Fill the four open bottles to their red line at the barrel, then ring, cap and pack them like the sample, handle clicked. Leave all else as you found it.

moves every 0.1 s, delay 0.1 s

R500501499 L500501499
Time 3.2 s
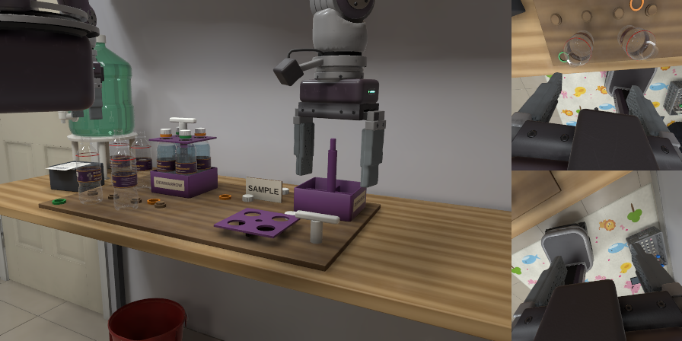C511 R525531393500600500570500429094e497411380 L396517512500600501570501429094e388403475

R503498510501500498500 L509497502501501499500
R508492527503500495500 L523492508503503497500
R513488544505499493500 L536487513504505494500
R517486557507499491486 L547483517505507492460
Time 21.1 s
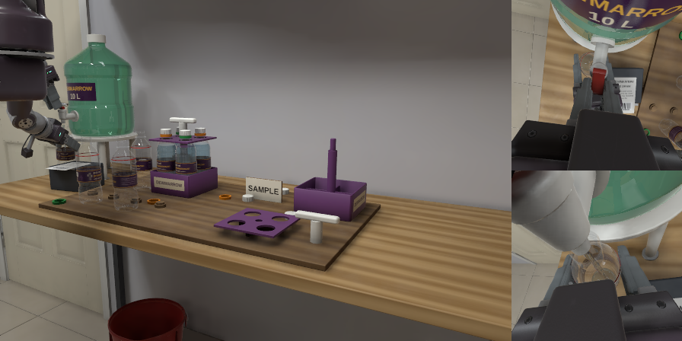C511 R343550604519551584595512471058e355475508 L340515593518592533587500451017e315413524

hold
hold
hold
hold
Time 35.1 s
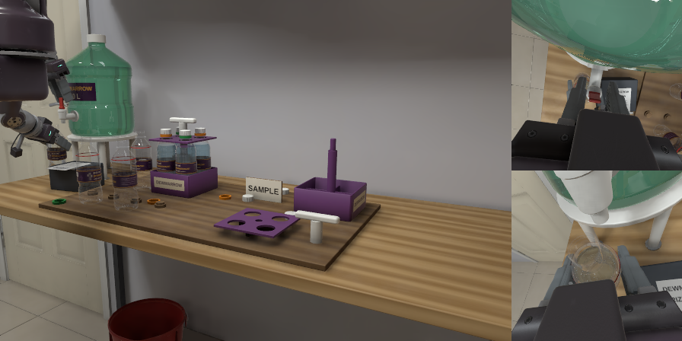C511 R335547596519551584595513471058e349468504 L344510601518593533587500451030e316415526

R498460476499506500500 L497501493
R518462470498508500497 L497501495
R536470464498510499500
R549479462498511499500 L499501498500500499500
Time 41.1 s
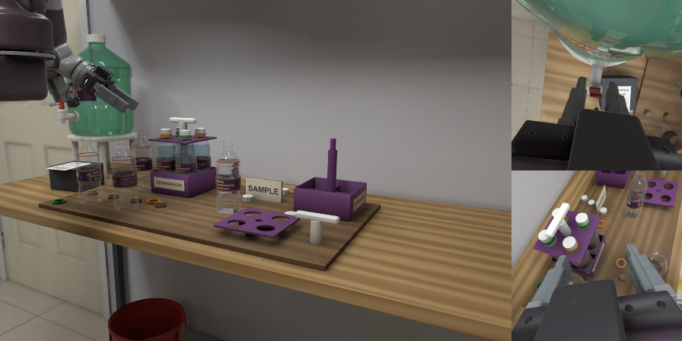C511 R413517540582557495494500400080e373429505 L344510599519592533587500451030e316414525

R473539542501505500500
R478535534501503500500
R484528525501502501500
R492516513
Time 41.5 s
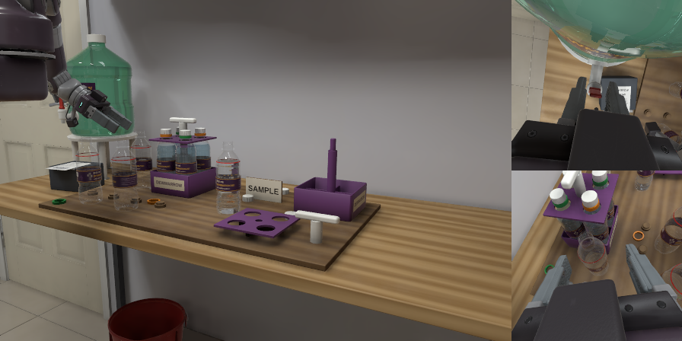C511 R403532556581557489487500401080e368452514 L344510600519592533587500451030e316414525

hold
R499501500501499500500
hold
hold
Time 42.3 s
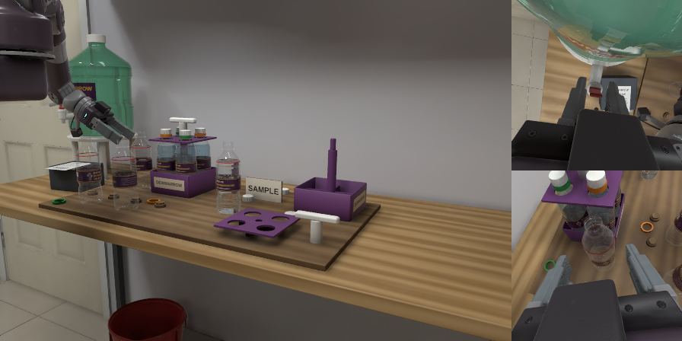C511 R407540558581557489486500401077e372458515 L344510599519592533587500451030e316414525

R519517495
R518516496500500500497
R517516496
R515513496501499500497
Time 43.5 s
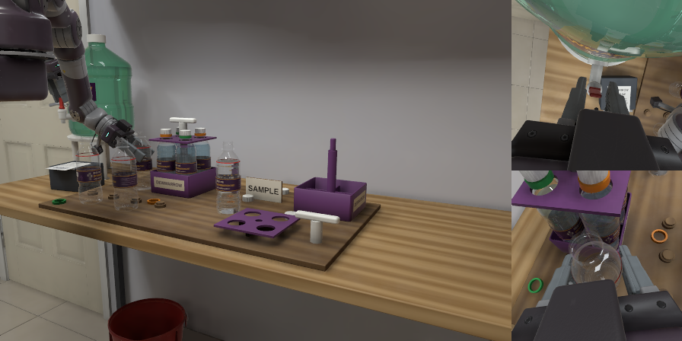C511 R420550556581558488486500401062e379464516 L344510599519592533587500451030e316414525

R499500498501500499497
R498500498500500500497
R499500499500500500497
R498498499500499500497
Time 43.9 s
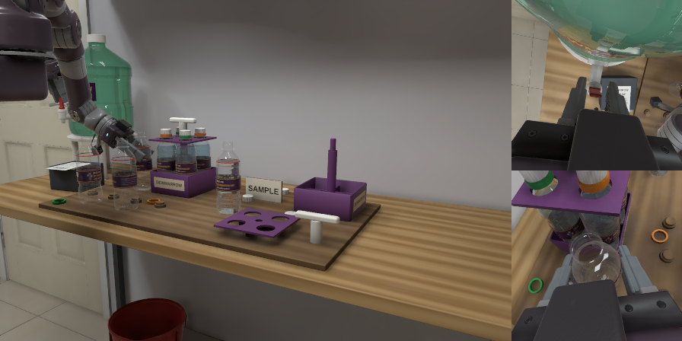C511 R420550555581557489486500401061e378464516 L344510599519592533587500451030e316414525

R495491500500497500497 L497500497500501500500
R489483501501494500497 L497500496500501501500
R477479504502488500497 L497500496
R464477509502480500497
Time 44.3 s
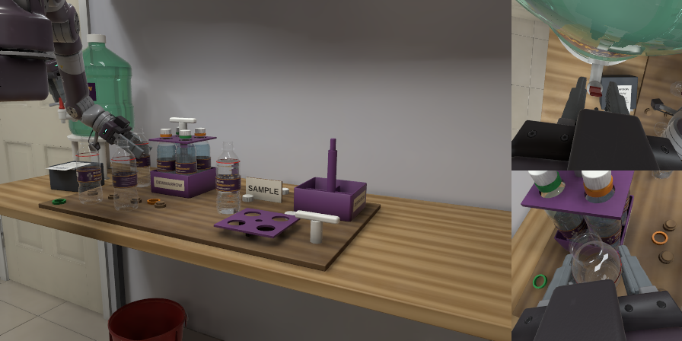C511 R417545557582558496494501400060e375456515 L343509599518593533587501450030e316413525

R454476513502475500497
R448476515503472500497
R447478516503471500497
R446481517503472500497
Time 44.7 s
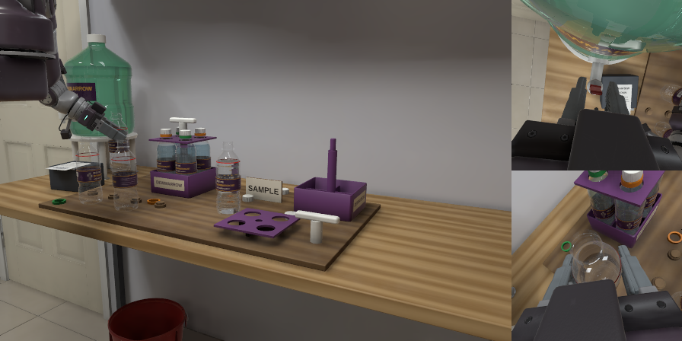C511 R397535563576557530533506406060e364443507 L343509599518593533587501450030e316413525

R445484518503472500497
R444487519503471500497e492493487 Le505507504
R442492520503471500497
R440495521504471500497
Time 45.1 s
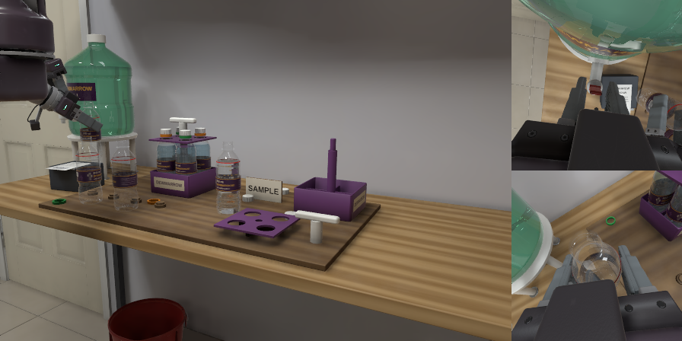C511 R373528572556555562570509429060e357439500 L343509599518593533587501450030e316414525

R438498522504471500497
R438500522503473500500
R445500519502479501497
R455502516502486501497
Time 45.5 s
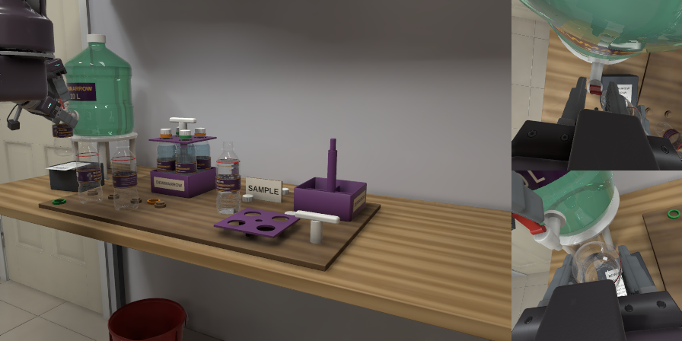C511 R347527582527552581592511462060e352442499 L343509599518593533587501450030e316413525

R466512514501493501500
R476524515
R485537515501499500497
R492544515501499500497 L498501499500500499485
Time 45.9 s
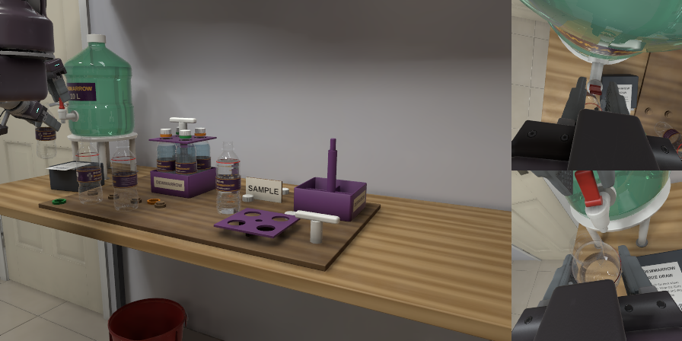C511 R334534589519552583595512471060e348456502 L343509599518593533587501450030e316413525

R501537516501499500497
R509524516500500501497
R514514516500500501497
R515508516501500500497
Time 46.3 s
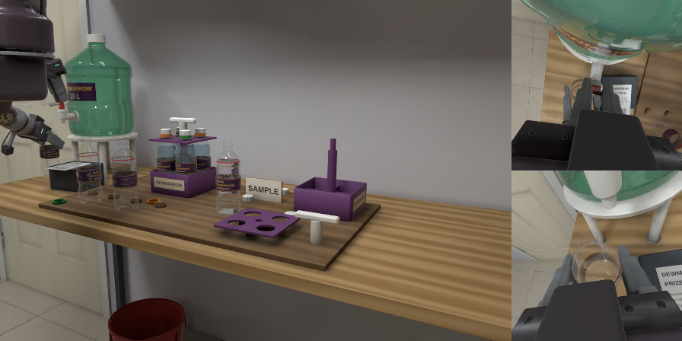C511 R335548596519552583595513471060e350470505 L343509599519593533587500450017e316413525

R517504516501500500497
R517502514 L498501498500500500500
R510500508500500500497
R503501502500500500497
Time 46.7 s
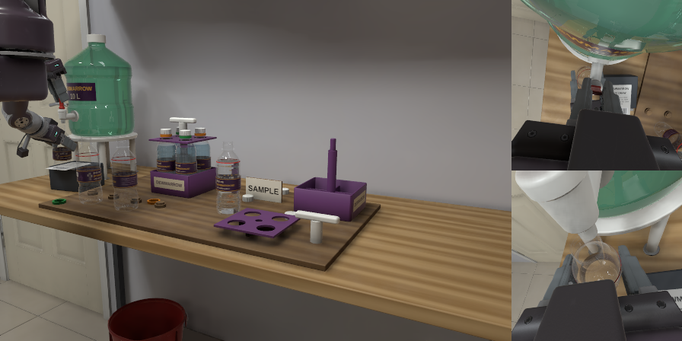C511 R342550603518551584595513471060e354473508 L343509599519593533587500450017e316413525

R500501499500500500497
hold
R500500498500500500497
R500500498500500500497 L495502493
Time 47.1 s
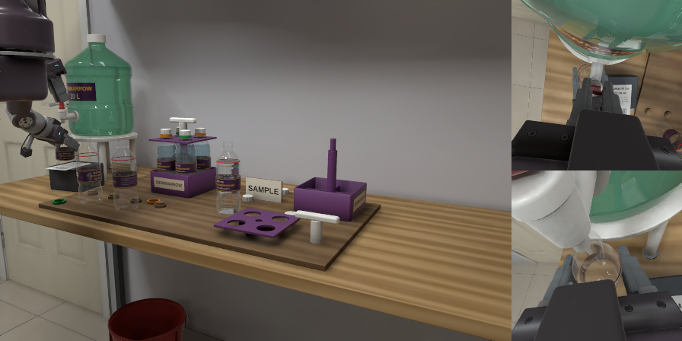C511 R342550603518552584595513472060e355473508 L343509599519593533587500450017e316413525

R499500499500500500497 L492504488499500500500
R499500499500500500497 L491508485499500500497
R499500498500500500497 L491511486499500500497
R499501498500501499497 L493515488
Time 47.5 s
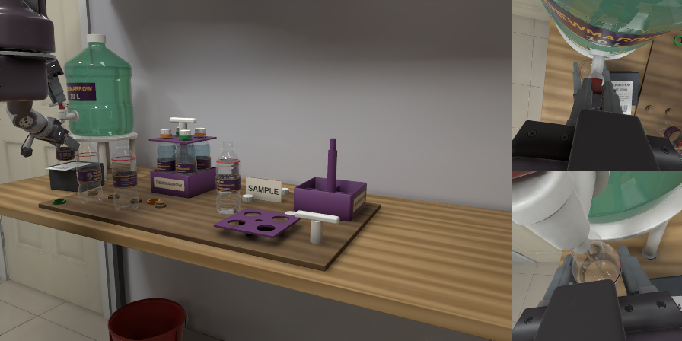C511 R342550603518552584595513472060e355472508 L341511595519593533587500450017e315412524

L494517491
R499500499500500500500 L495514494
hold
R500500499500500500497 L498504498
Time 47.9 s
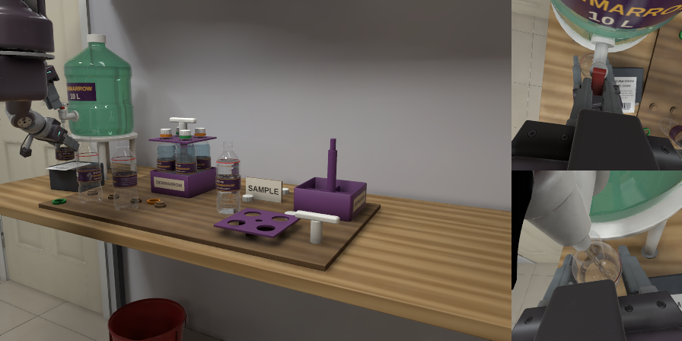C511 R342550603519552583595513471060e354473508 L340515592519593533587500450017e315413524

R499501499
hold
R499500499
hold
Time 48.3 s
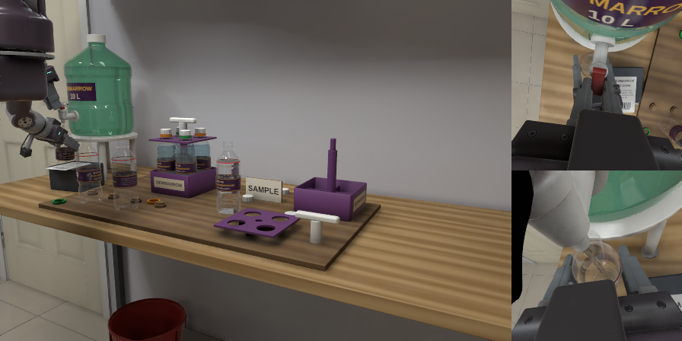C511 R342550603519552583595513471060e354473508 L340515592519593533587500450017e315413524

hold
hold
hold
hold
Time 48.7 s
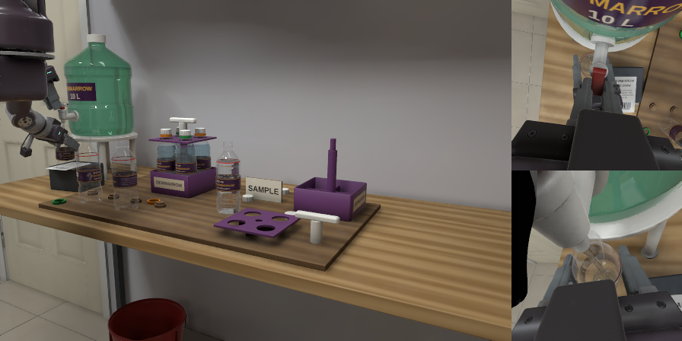C511 R342550603519552583595513471060e354473508 L340515592519593533587500450017e315413524

hold
hold
hold
hold
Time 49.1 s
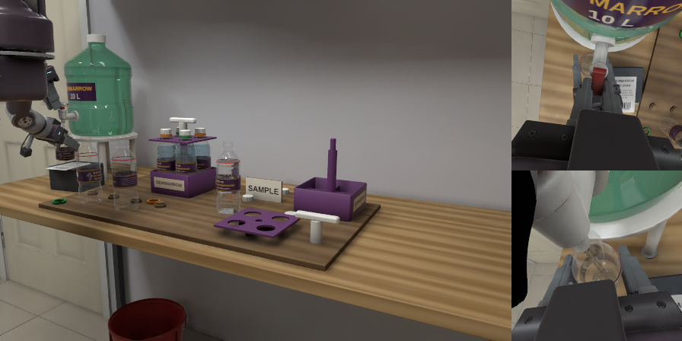C511 R342550603519552583595513471060e354473508 L340515592519593533587500450017e315413524

hold
hold
hold
hold
